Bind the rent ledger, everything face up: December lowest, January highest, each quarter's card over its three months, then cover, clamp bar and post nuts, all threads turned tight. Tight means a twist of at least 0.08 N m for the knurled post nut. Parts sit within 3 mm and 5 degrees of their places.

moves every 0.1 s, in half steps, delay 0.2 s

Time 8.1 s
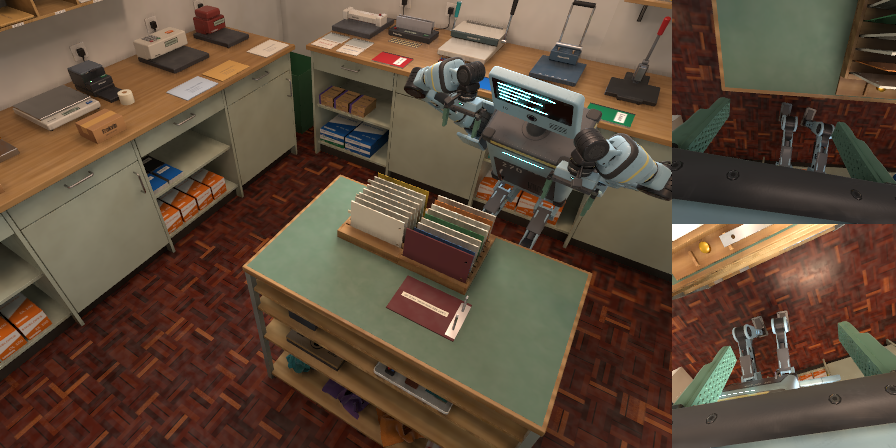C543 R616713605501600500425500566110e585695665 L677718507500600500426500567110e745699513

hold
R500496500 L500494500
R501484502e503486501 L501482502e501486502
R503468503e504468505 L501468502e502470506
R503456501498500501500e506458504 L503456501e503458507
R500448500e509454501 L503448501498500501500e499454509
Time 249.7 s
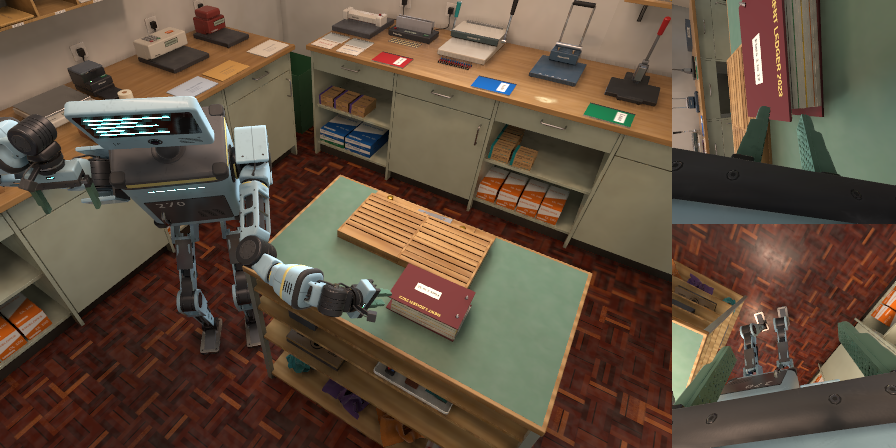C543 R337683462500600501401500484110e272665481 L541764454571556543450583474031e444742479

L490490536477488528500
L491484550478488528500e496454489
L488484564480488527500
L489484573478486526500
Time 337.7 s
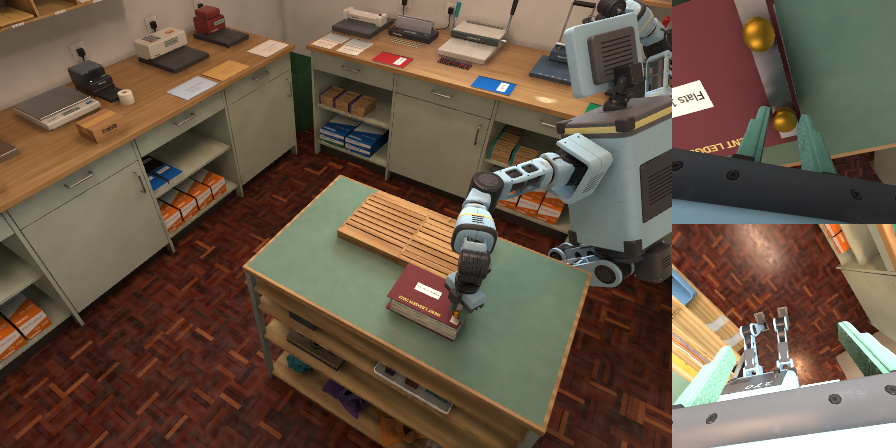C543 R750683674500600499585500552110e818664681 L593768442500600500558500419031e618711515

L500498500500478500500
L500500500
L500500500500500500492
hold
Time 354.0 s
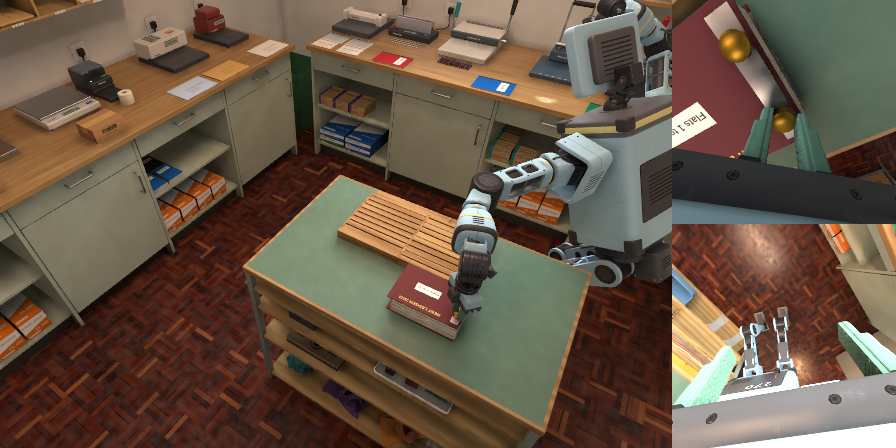C543 R750683674500600499585500552110e818664681 L593768442500600500515500401024e618712515

L498500501502610499500
L498500501502610499500
L498500501502610499500
L499500503502612499500
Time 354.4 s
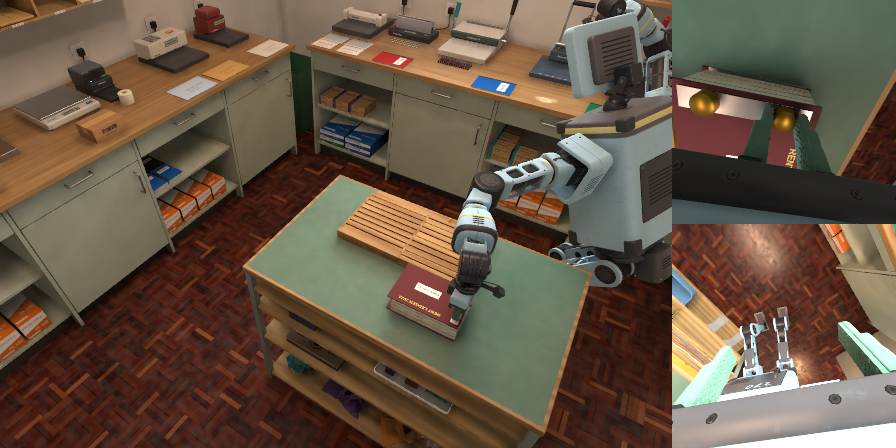C543 R750683674500600499585500552110e818664681 L593768442500600500438500422024e618711515

L499500503501612497500
L499500503501610497500
L499500503501610497500
L499500503501610497500
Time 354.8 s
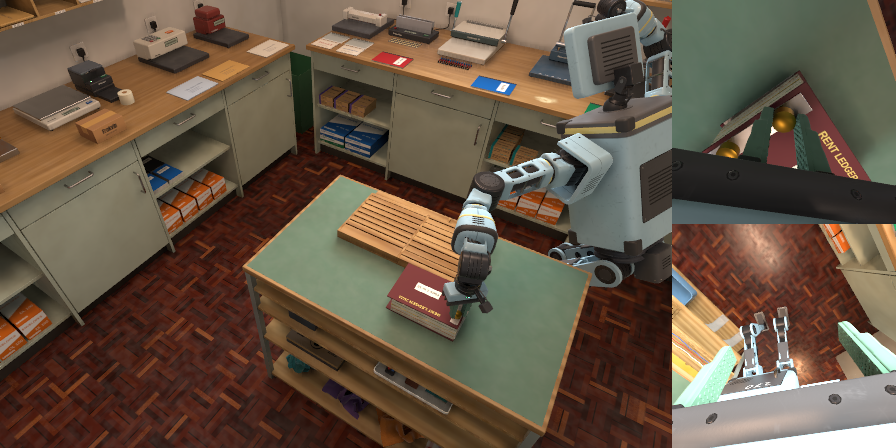C543 R750683674500600499585500552110e818664681 L593768442500600500400500494024e618711515

L499500503501610497500
L501500502502612499500
L501500502500612500500
L501500502499610498500
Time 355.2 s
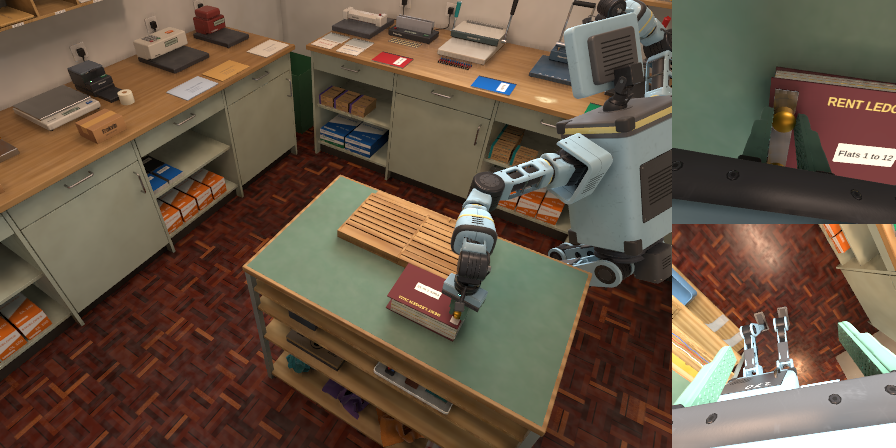C543 R750683674500600499585500552110e818664681 L593768442501600500428500569024e618711515

L501500502501610497500e497494503
L501500502501610497500
L501500502500610500500
L501500502500610500500
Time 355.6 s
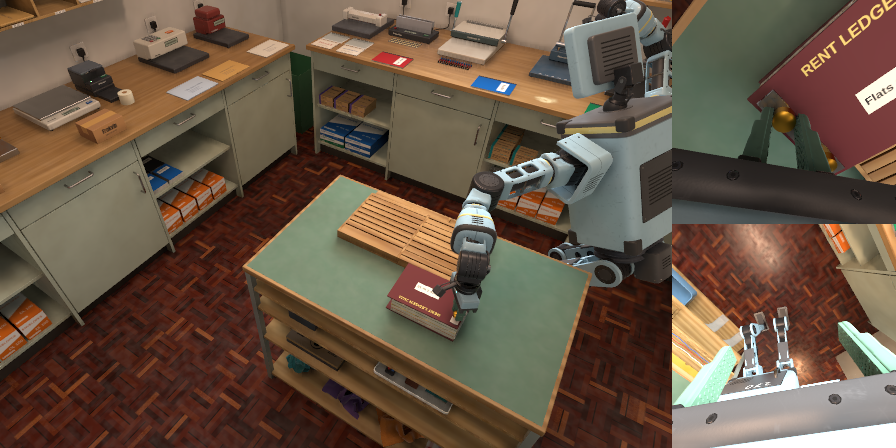C543 R750683674500600499585500552110e818664681 L593768442501600499503500600024e618711515

L501500502501610497500
L500500500501612497500
L500500500501612497500
L500500500502602499510
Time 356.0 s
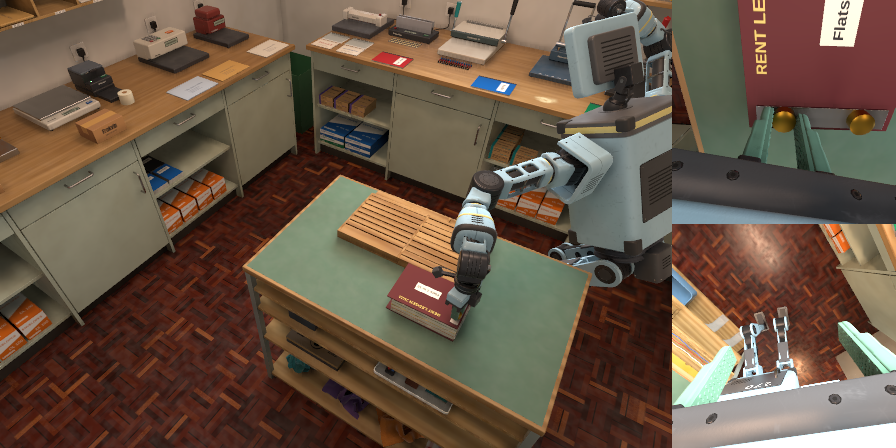C543 R750683674500600499585500552110e818664681 L593768442500600499576501565024e618711516

L500500500500564500506
hold
L500500500500504500500
hold
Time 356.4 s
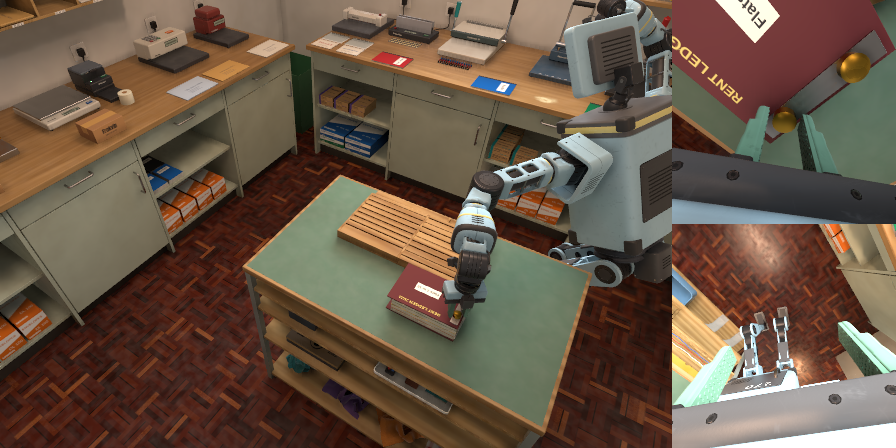C543 R750683674500600499585500552110e818664681 L593768442500600499600500502030e618711516

L502500499
hold
hold
hold
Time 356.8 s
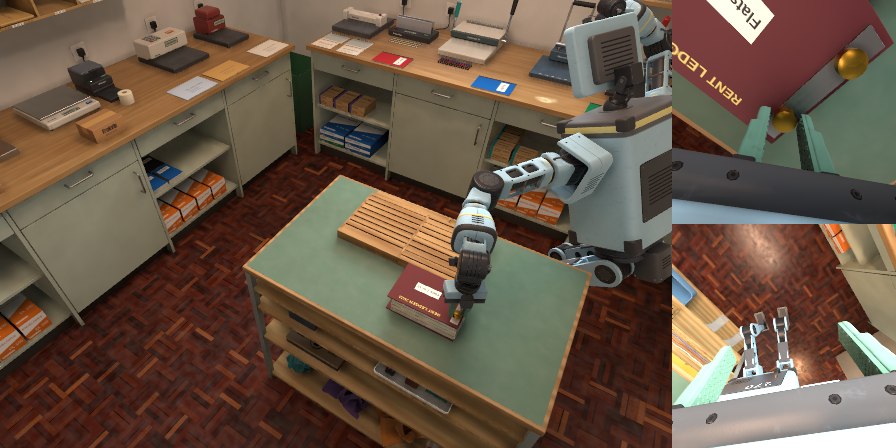C543 R750683674500600499585500552110e818664681 L593768442500600499600500500030e618711516

L500500500500454500500
L498500501500410500500
L500500500500394500500
L500500500500392500500
